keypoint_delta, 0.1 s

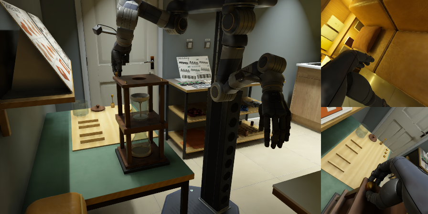R -175 163 944, 0 100 0, -40 0 92, 18, tips 16 30 124, 24 64 125, 6 62 125, -10 43 56, -22 42 51. L 333 310 654, 0 100 0, 21 0 98, 96, tips 15 12 123, 21 -106 124, 4 -106 125, -13 -107 122, -28 -104 102. Base. Camera 547, 0 32 95, 100 0 0

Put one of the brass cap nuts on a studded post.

R499499499500500505501500496i500500500r500500500l501499500 L500500500500500499500500499 B500500500
